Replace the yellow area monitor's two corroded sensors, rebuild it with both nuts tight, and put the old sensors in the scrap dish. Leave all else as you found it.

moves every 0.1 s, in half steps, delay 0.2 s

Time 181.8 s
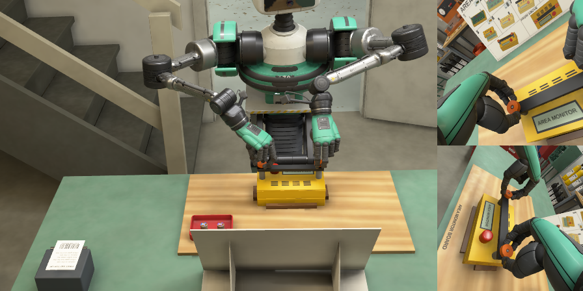C532 R513756635498600501587502451017t513531624i525565625m506563624r490540561l479540555e436709705 L557756633501600501504499600018t517471624i523438625m506438624r490460560l479460555e632690692

R504496501499590499500t506525490m500490495r500501497l500501498 L504498499499592501500
R504498501500588500500 L506498497499588501500r500499499l500499499
R504498501500586500500 L504498496499586501500
R504498499500590500500r499501499l500501499 L503498497501590501500e490564479
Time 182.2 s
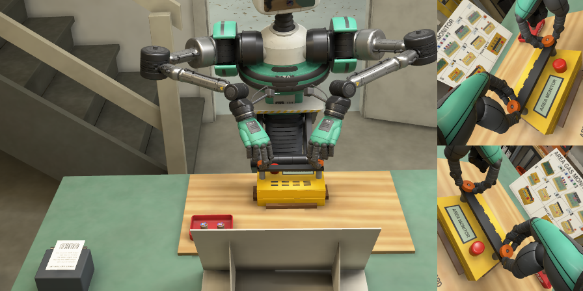C532 R513756635500600501537501407017t513531624i525564625m506562624r490541558l479541553e434703708 L557755633501600500566499575018t517470624i523437625m506437624r490460558l479460552e642697697

R504498499501596501500 L503498497501596501500t498476491r499499499l500499499e475574469
R504500499501604501500 L504498499501604501500
R504500499501612501500i496485495r500501499l500500499 L504500499501614501500
R504500499503618500500e597498450 L501500499501620501500t498478491i498513495m500512495r500498499
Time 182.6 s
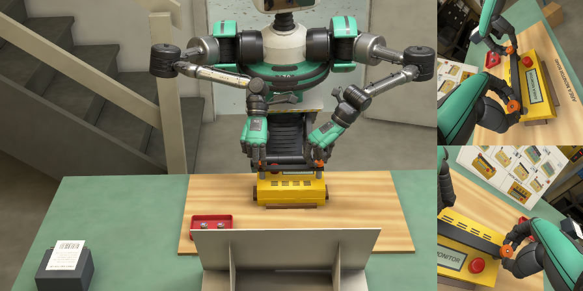C532 R513756635500600500470500405017t513531624i525564625m506562624r490542557l478542552e443698701 L557755633501600500599499517018t517470624i524436625m506436624r490459557l478459551e641709694

R504502499503620500500e608476462 L500500500503620503500e386500449
R503502500501598501500e594464478 L500498500503598503500
R503500500500552503500 L500498500501552501500
hold
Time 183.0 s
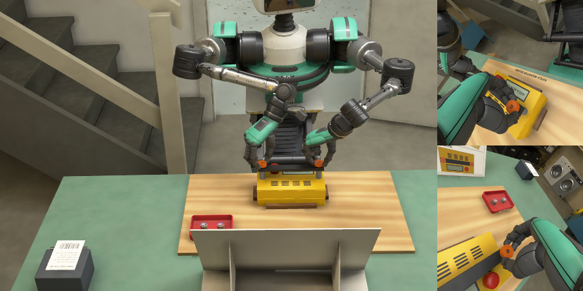C532 R513756635500600500406500466017t513530624i523564625m506562624r490543556l478542551e467694690 L557755632500600500573500432018t514470623i524437625m506436624r490457556l478458551e617713682

Lt501479493i499510497m499511496
Lt501485495i499507498m500508497
R501500499t504515496i499491497m500495498e503492503 Lt500492498i499504499m500504499
Rt500501500i500499500m500499500e504486504 Lt500499500i499500500m500501500
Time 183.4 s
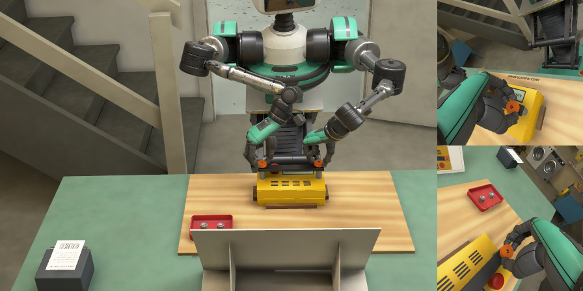C532 R513756635499600500404499472017t514531624i523564625m506562624r490543556l478542551e469693690 L557755632500600500569500427019t514470623i524437625m506436624r490457556l478458551e615713681

R501498499500476500500t500499500i500501500m500501500e491476511 L500496500500478500500t499500500i500499500m500499500
R500498497500430500500t500499500i500502500m500501500e454470525 L501498499499430499500t500501500i500499500m500498500e575496525
R500498500499394501500t500499500i500502500m500502500 L501500499499394499500t500501499i500498499m500498499
R500496500497382500500t500498500i500503500m500502500 L501496499500380500500t500502500m500498500e608486554
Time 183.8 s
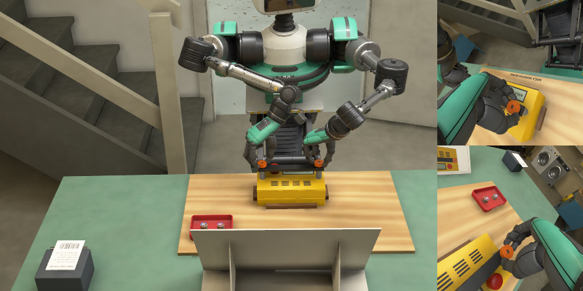C532 R513756635500600500413500451022t513528624i524566625m505564624r490543556l478542551e466689692 L557755632501600500583499445023t513472624i524435625m506434625r490457556l478458551e622713683

R500500500499386501500t500498500m500503500 L501500499500384503500t500502500i499499500m500499500
R499498499497394500500 L500498497499392501500e567466549
R499496499499400499500t500498500r500499501l500499501 L500498497499400501500
R497496500499406499500t501499500m501501500r500497503 L500498500499406501500m500501500e525452529
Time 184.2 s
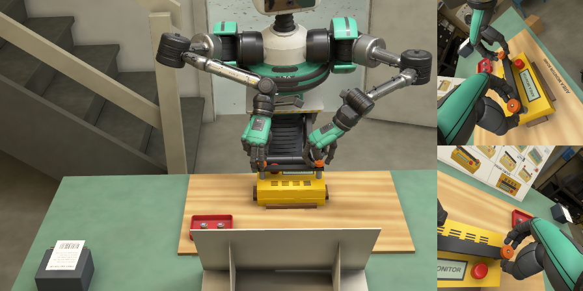C532 R513756635499600500469500405026t513526624i524569625m505567624r490543556l478542551e451689699 L557755632501600500599499516027t513474623i524432625m506432625r490457556l478458551e638711691

R497500500499410499500t501499500m501501501r500498506l501498505 L500500503499410501500
R499498499499414499500m501501501l501499504e466528522 L500498500497410500500
R497498497499416499500t501499500m500501501r500500503 L500500497499412501500e479458496
R497498497499416499500m500501500r500500502l500500502 L500498497499414501500t500501500r500501501l500501501
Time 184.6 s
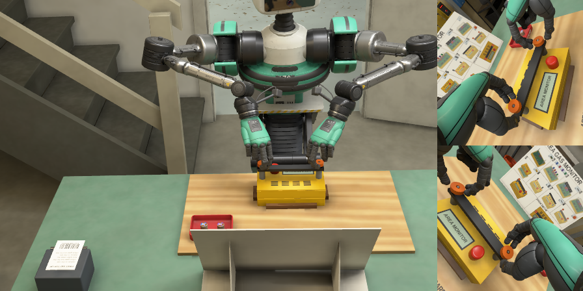C532 R513756636499600501545501411029t514525624i524569625m506568625r490540561l478540555e436696708 L557755633500600500559499580027t513474623i523433625m506433625r490457556l478458551e643699697

R499498496499412499500r500500502e499560484 L499498499500410500500t501501500i501499500m500499500r500500503l500500503
R499500496499406499500r500500502l500500502e514574469 L499500501501404499500r500500504l500500503
R499504499500402500500r500500502 L499500501501400499500r500500503l500500503
R500502500500394500500r500500502l500500502 L499500501500392497500e406476461
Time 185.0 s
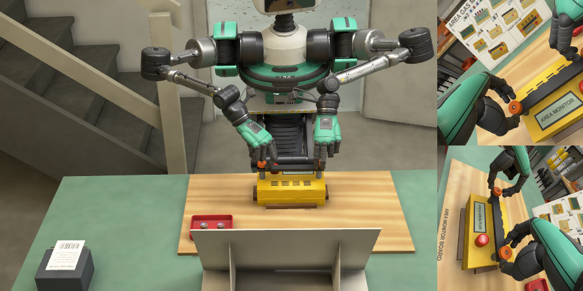C532 R513756635499600500590501457030t515524624i524569625m506569625r490540564l478540557e436707705 L557755632499600501497499600028t514475623i524432625m506432625r490457559l478458553e634693693

R503502503500384500500 L499500501501384499500r500500502
R503502503500380500500r500500501l501500501 L500500503501380499500r500501501
R503506503501388501500 L499504504503388497500t501500501r500501501l501501501e400510472
R504502501501428501500 L499500504503430497500r500501501
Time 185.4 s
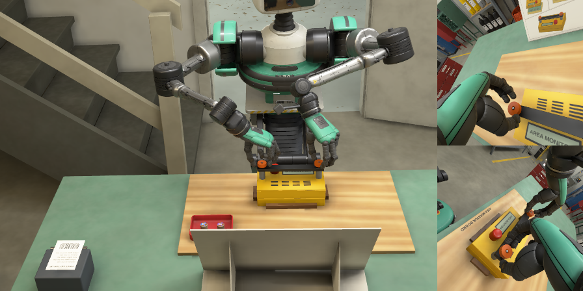C532 R513756635500600499592500538030t515524624i524569625m506569625r490540566l478540559e451713693 L557755632499600499424500565029t514476623i524432625m506432625r490458561l478459555e614691685

Rl500499501 L499498504501474499500m500499500r500500502
Li500499500r500500502l500500502
Lr500500502
hold
